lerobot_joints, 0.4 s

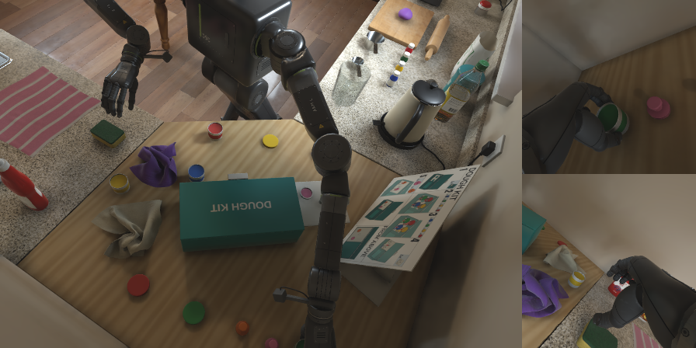R joints 93 53 -123 144 -13 -60 102, 378 -76 154, 48 28 -83, 72 42 56, 72, tips 15 3 124, 21 91 125, 4 91 125, -12 91 122, -28 92 108. L joints 72 64 -98 32 93 -28 19, 488 764 31, 7 7 -99, -72 -69 -10, 44, tips 15 -16 124, 24 -76 125, 7 -76 125, -10 -40 63, -21 -39 57. Torso joints 395. Base. Camera 696 642 988, -46 -27 -85, -67 74 12
{"right_j1.pos": 92.5, "right_j2.pos": 52.7, "right_j3.pos": -123.1, "right_j4.pos": 143.6, "right_j5.pos": -13.4, "right_j6.pos": -60.3, "right_j7.pos": 102.0, "right_grip.pos": 75, "right_thumb_x.pos": 14.5, "right_thumb_y.pos": 3.3, "right_thumb_z.pos": 124.3, "right_index_x.pos": 21.1, "right_index_y.pos": 90.8, "right_index_z.pos": 125.4, "right_middle_x.pos": 3.6, "right_middle_y.pos": 90.8, "right_middle_z.pos": 124.9, "right_ring_x.pos": -12.5, "right_ring_y.pos": 91.3, "right_ring_z.pos": 121.8, "right_little_x.pos": -27.7, "right_little_y.pos": 92.3, "right_little_z.pos": 108.1, "left_j1.pos": 71.7, "left_j2.pos": 64.2, "left_j3.pos": -98.4, "left_j4.pos": 32.3, "left_j5.pos": 93.3, "left_j6.pos": -28.3, "left_j7.pos": 19.1, "left_grip.pos": 46, "left_thumb_x.pos": 15.1, "left_thumb_y.pos": -16.1, "left_thumb_z.pos": 124.2, "left_index_x.pos": 23.9, "left_index_y.pos": -75.6, "left_index_z.pos": 125.2, "left_middle_x.pos": 6.5, "left_middle_y.pos": -75.5, "left_middle_z.pos": 125.0, "left_ring_x.pos": -9.8, "left_ring_y.pos": -40.1, "left_ring_z.pos": 62.9, "left_little_x.pos": -20.9, "left_little_y.pos": -39.3, "left_little_z.pos": 56.8, "t1.pos": 395.3, "forward.pos": 0.0, "left.pos": 0.0, "turn_left.pos": 0.0}

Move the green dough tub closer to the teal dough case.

{"right_j1.pos": 92.5, "right_j2.pos": 52.7, "right_j3.pos": -123.2, "right_j4.pos": 143.7, "right_j5.pos": -13.5, "right_j6.pos": -60.3, "right_j7.pos": 102.0, "right_grip.pos": 76, "right_thumb_x.pos": 14.6, "right_thumb_y.pos": 3.0, "right_thumb_z.pos": 124.3, "right_index_x.pos": 21.1, "right_index_y.pos": 91.0, "right_index_z.pos": 125.4, "right_middle_x.pos": 3.7, "right_middle_y.pos": 91.0, "right_middle_z.pos": 125.0, "right_ring_x.pos": -12.4, "right_ring_y.pos": 91.5, "right_ring_z.pos": 121.8, "right_little_x.pos": -27.6, "right_little_y.pos": 92.6, "right_little_z.pos": 108.3, "left_j1.pos": 72.3, "left_j2.pos": 64.7, "left_j3.pos": -98.7, "left_j4.pos": 33.3, "left_j5.pos": 92.5, "left_j6.pos": -28.5, "left_j7.pos": 20.0, "left_grip.pos": 31, "left_thumb_x.pos": 16.1, "left_thumb_y.pos": -27.5, "left_thumb_z.pos": 122.5, "left_index_x.pos": 22.9, "left_index_y.pos": -68.6, "left_index_z.pos": 124.2, "left_middle_x.pos": 6.5, "left_middle_y.pos": -69.6, "left_middle_z.pos": 123.3, "left_ring_x.pos": -9.7, "left_ring_y.pos": -40.2, "left_ring_z.pos": 58.0, "left_little_x.pos": -20.8, "left_little_y.pos": -40.1, "left_little_z.pos": 53.0, "t1.pos": 395.3, "forward.pos": 0.0, "left.pos": 0.0, "turn_left.pos": 0.0}
